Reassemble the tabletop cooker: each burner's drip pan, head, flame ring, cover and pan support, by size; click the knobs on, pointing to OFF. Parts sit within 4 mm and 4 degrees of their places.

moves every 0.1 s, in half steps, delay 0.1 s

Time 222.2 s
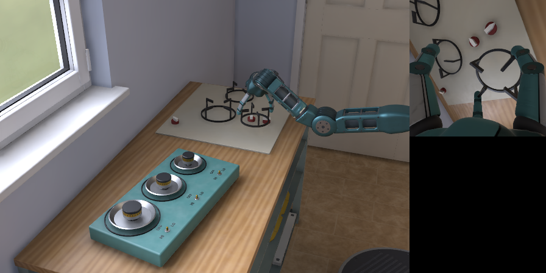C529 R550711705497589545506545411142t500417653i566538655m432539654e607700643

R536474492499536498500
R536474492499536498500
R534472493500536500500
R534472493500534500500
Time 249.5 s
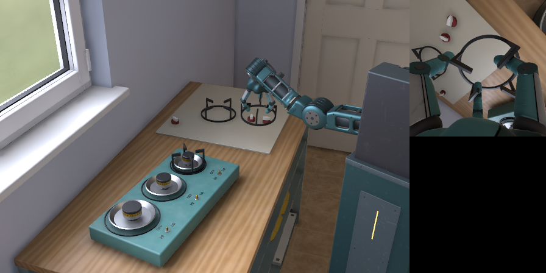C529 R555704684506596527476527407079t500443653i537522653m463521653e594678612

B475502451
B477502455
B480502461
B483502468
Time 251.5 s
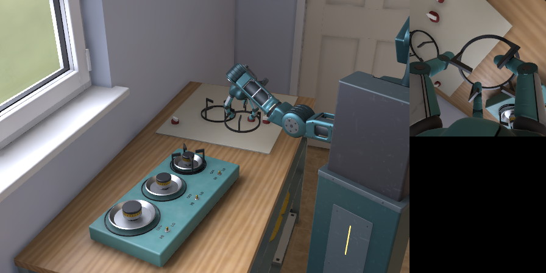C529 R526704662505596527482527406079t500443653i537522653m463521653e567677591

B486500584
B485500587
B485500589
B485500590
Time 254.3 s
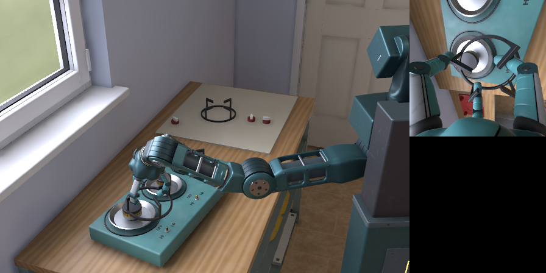C529 R455704545485596523549528418079t500443653i537522653m463521653e532680524

R519498602500518500500
R518498603500516500500
R516498602502516499500
R517498599502518499500
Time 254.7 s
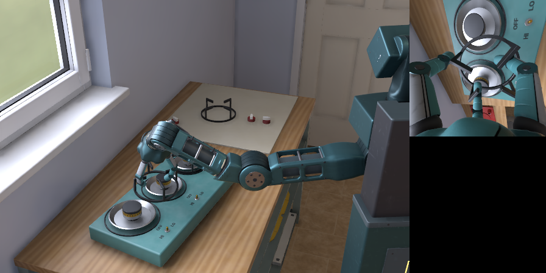C529 R459704568488596525538527412079t500443653i537522653m463521653e532681536

R515498593500518500500
R513496572500512500500
R509496547500508500500
R505496521
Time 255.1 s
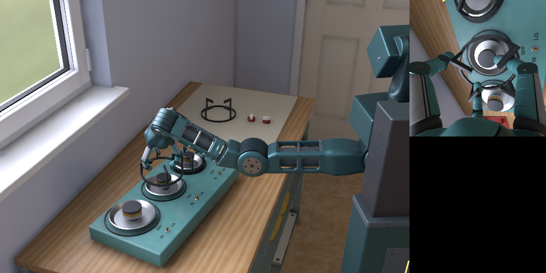C529 R462704586492596526528527408079t500443653i537522653m463521653e533676545

hold
hold
hold
R500498500
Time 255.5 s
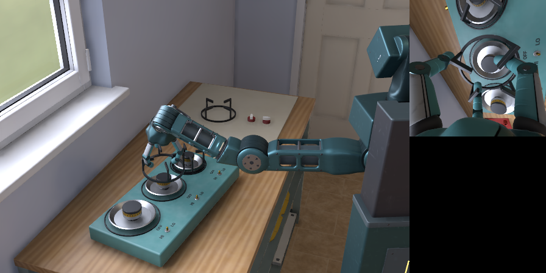C529 R462704588492596526527528408079t500443653i537522653m463521653e533677545

hold
R502498503 B500500501
R504498505500502500500 B500500504
R506498508 B500500508
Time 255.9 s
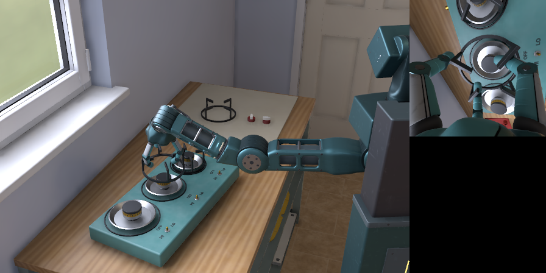C529 R462704588492596526527528408079t500443653i537522653m463521653e533676545

R507496510500502500500 B500500513
R509498516500504500500 B500500516
R511498522500504500500 B500500518
R514498529500504500500 B500500520
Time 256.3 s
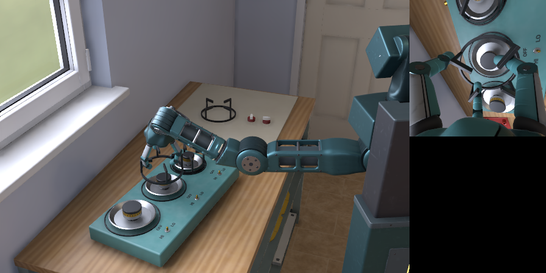C529 R461704584492596526529528408079t500443653i537522653m463521653e531677543

R517498534500506500500 B500500521
R518498536500508500500 B500500520
R521498539500508500500 B500500519
R521498539500508500500 B500500517
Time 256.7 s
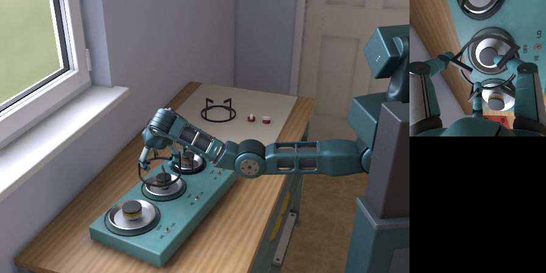C529 R460704583491596526530528409079t500443653i537522653m463521653e530679542

R517498537500506500500 B500500515
R516496533500506500500 B499500512
R515496528500506500500 B499500508
R512498523500504500500
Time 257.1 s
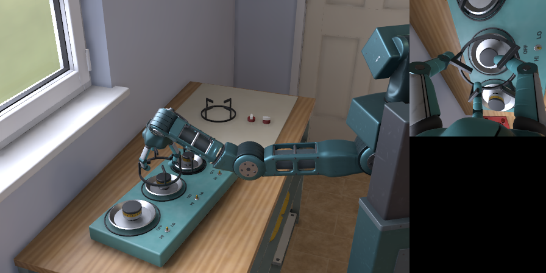C529 R460704584491596526529528409079t500443653i537522653m463521653e530681543

R510498520499504498500
R509498516
R507498510500502500500
R504498505
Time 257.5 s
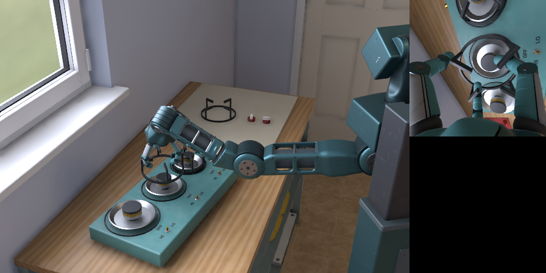C529 R462704587492596526528527408079t500443653i537522653m463521653e530681545

hold
hold
R500506500493500497500
R499514498488500497500
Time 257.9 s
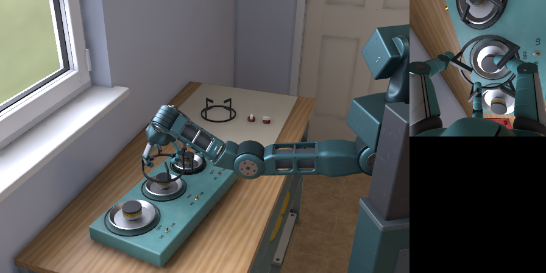C529 R462704588493596526527527408079t500443653i537522653m463521653e530680546

R498518497484500494500
R498522497481502494500
R500528500
R502536499
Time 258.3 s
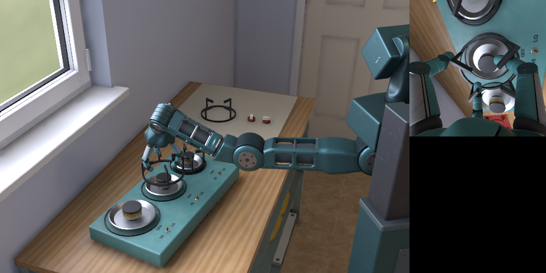C529 R462710587497599514527514405079t500443653i537522653m463521653e530675548

R500540497
R499538498
R500530500
R503524500
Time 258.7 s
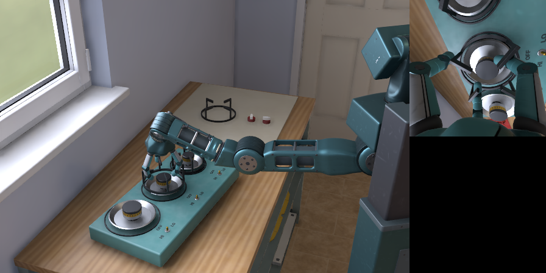C529 R462718587497599514527514405079t500443653i537522653m463521653e531681548

R503518500
R500514500
R500506500
hold
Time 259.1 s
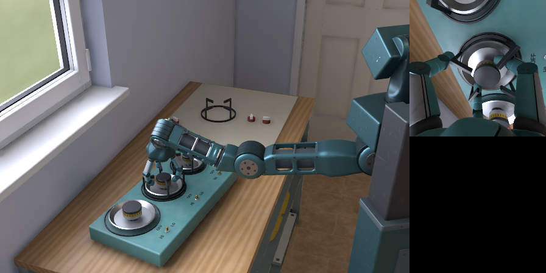C529 R462722587497599514527514405079t500443653i537522653m463521653e531683548

R502500499
hold
R500502500
Rt500503500i503502500m497502500
Rt500497500i511507500m488507500
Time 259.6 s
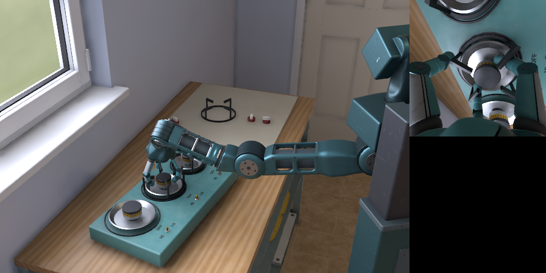C529 R462723587496599514527514405080t500443653i538522653m462522653e531683548

Rt500494500i517510500m483510500
Rt500493500i515509500m485509500
hold
Rt500498500i503502500
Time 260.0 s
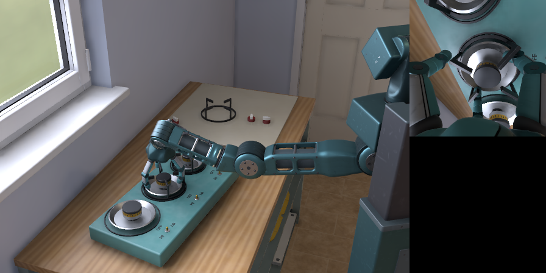C529 R462723587497599514527514405108t500436653i554531653m448530653e531683548

Rm495503499
Ri501501499
Rm494503499
R499498498i502501499
R500488497i501501500m494504499
R499474496
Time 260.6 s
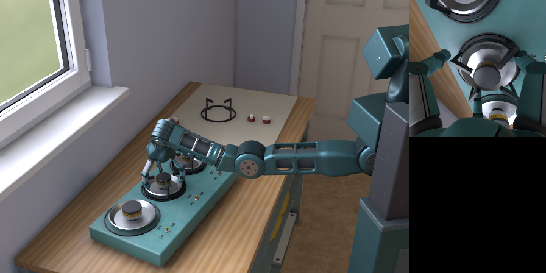C529 R462722587496599514527514405112t500436653i556532652m443533652e531683548

R501452494m499500500
R504440495m502499501
R503458498
R502486499m502499500
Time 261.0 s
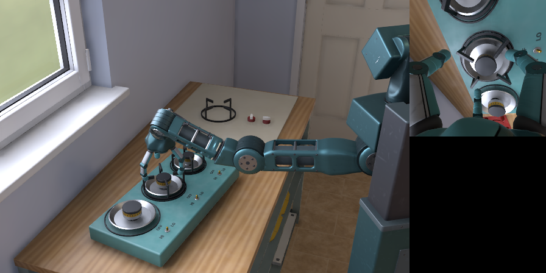C529 R462711586496599514527514405113t500436653i556532652m443533652e530677548

hold
hold
hold
hold
hold
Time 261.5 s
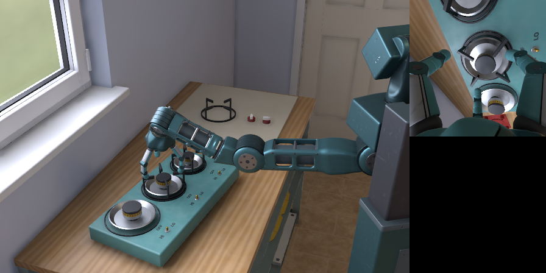C529 R462711586497599514527514405112t500436653i556532652m445532652e530677548

R499500498
hold
hold
hold
R516492543500490500500t500494500i505503500m495503500
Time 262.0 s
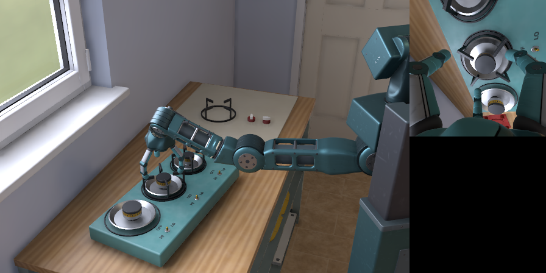C529 R462712585497599514527514405112t500436653i556532652m445532652e530677548

R529486585500480500500t500489500i509505500m490506500
R535484603501478502500t500487500i511506500m489507500
R536482605501476502500
R536482602501476502500
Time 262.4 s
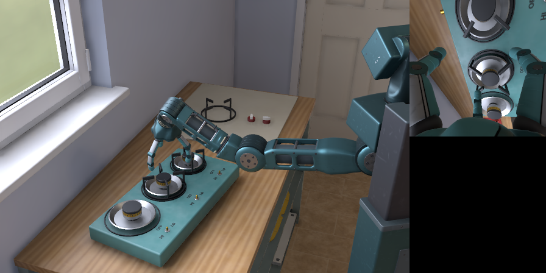C529 R468709603494599514540515410135t500424653i565538652m434538652e535683560

R535480600501478502500
R532482600501478502500
R532482595502478503500
R525488573501484502500
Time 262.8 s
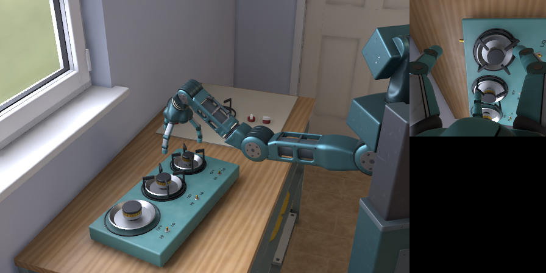C529 R475705625491599513555516418140t500422653i567539652m432539652e542681575

R518492549501490502500
R508494524
hold
hold
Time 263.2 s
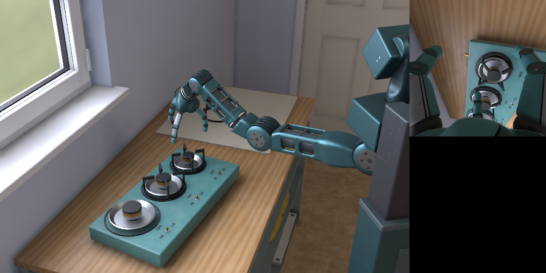C529 R479703634489599513561517422140t500422653i567539652m432539652e544678579

hold
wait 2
B500500496
B500500488
B500500477
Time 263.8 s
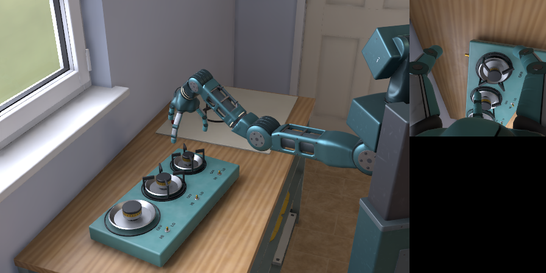C529 R479703635489599514560517422140t500422653i567539652m432539652e545678580

R504500502 B500500468
B500500461
B500500454
B500500446
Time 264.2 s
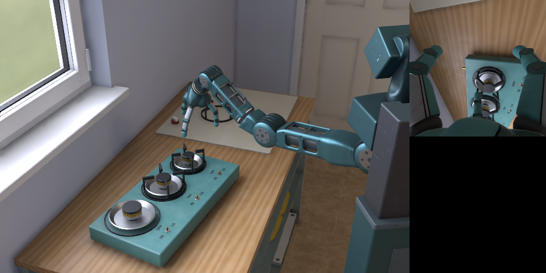C529 R493703649491599515551517416140t500422653i567539652m432539652e554679588

R501500502 B500500439
B500500434
B500500430
B500500426
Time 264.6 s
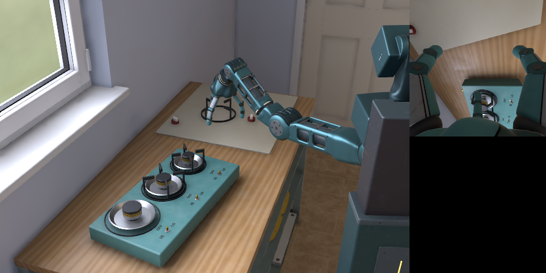C529 R522703670494599516534517408140t500422653i567539652m432539652e570679599

B500500422
R503498500 B500500420
B500500420
B500500420
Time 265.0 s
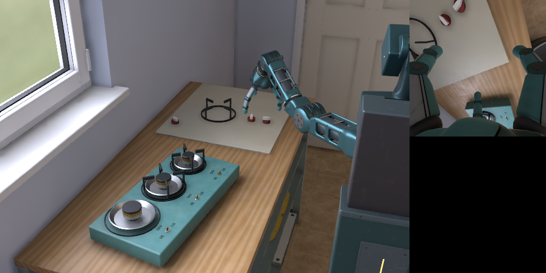C529 R564703688498599517511517402140t500422653i567539652m432539652e593678608

B501500420
B501500423
B500500426
B500500430
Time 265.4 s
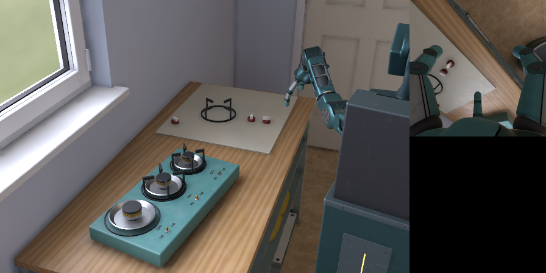C529 R608703696502599517487517402140t500422653i567539652m432539652e617678611

B500500435
R497500500 B500500441
B500500448
B500500455
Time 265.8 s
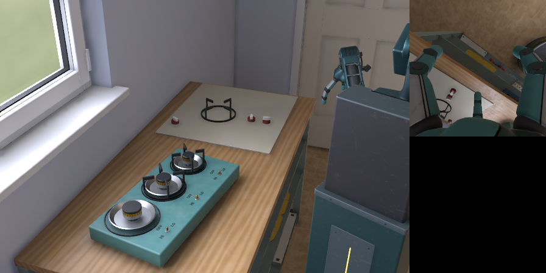C529 R644703695505599516469517407140t500422653i567539652m432539652e636678609

B500500462
R497500500 B500500470
B500500480
B500500489
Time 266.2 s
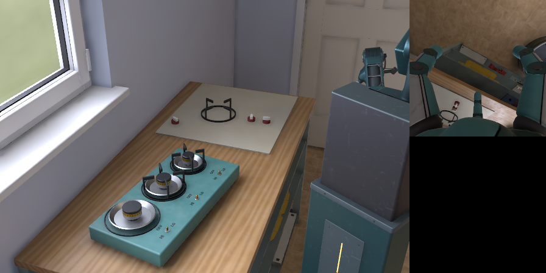C529 R663703691507599516459517410140t500422653i567539652m432539652e645679607

R497500502 B501500498
B505500506
R500500500 B512500515
B520501524
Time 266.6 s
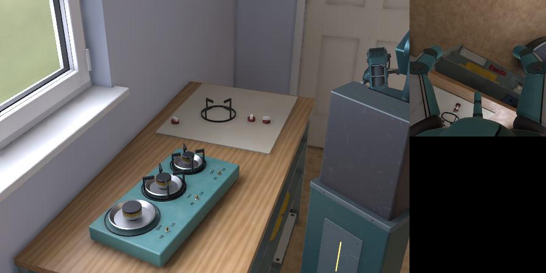C529 R664703692507598516459517410140t500422653i567539652m432539652e645678609

R502502503500498500500 B527501532
R500502503 B533501538
B539502546
B545502554
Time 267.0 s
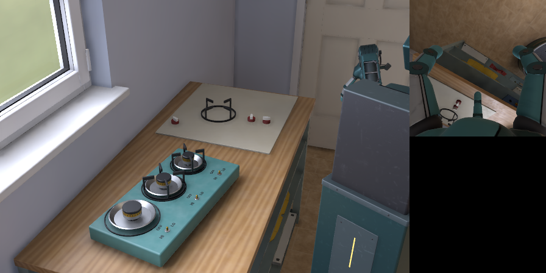C529 R654703704505598517470518406140t500422653i567539652m432539652e644679621

B550503559
R500502503 B555503565
B559504570
B562504574
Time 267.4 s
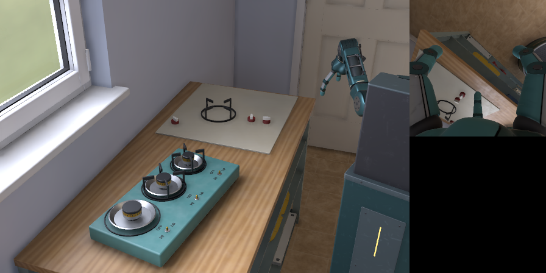C529 R633703723502598517488518402140t500422653i567539652m432539652e638679641

B564505576
B565505578
R497500500 B567505580
B567505579
